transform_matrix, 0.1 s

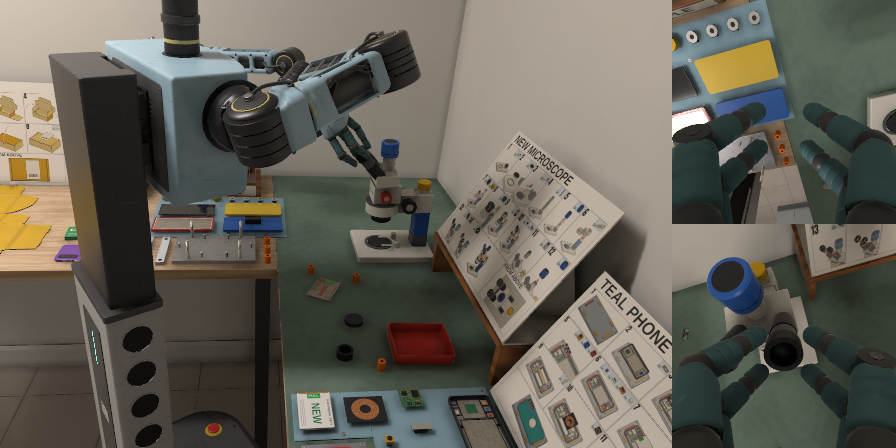R 473 -16 1082, 59 -33 -74, -65 -74 -18, 28, tips 19 -21 131, 19 23 131, -19 23 131, -19 -22 131. L 433 236 1025, 0 0 -100, 71 -70 0, 29, tips 18 23 131, 19 -22 131, -19 -22 131, -19 22 131. Base. Camera -352 -959 1530, 56 69 -46, 79 -60 7
right matrix: 0.485 -0.645 0.590 0.473 -0.581 -0.742 -0.334 -0.016 0.653 -0.181 -0.735 1.082; gripper: 0.028; thumb: 0.019 -0.021 0.131; index: 0.019 0.023 0.131; middle: -0.019 0.023 0.131; ring: -0.019 -0.022 0.131
left matrix: 0.705 0.710 0.002 0.433 0.710 -0.705 0.001 0.236 0.002 0.001 -1.000 1.025; gripper: 0.029; thumb: 0.018 0.023 0.131; index: 0.019 -0.022 0.131; middle: -0.019 -0.022 0.131; ring: -0.019 0.022 0.131
base: 0.000 0.000 0.000

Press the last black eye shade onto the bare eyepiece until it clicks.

right matrix: 0.498 -0.649 0.575 0.453 -0.590 -0.740 -0.324 -0.023 0.635 -0.177 -0.752 1.104; gripper: 0.027; index: 0.019 0.022 0.131; middle: -0.019 0.021 0.131; ring: -0.019 -0.021 0.131
left matrix: 0.679 0.734 0.001 0.420 0.734 -0.679 0.000 0.199 0.000 0.001 -1.000 1.005; gripper: 0.035; thumb: 0.018 0.026 0.131; index: 0.019 -0.026 0.131; middle: -0.019 -0.026 0.131; ring: -0.019 0.025 0.131
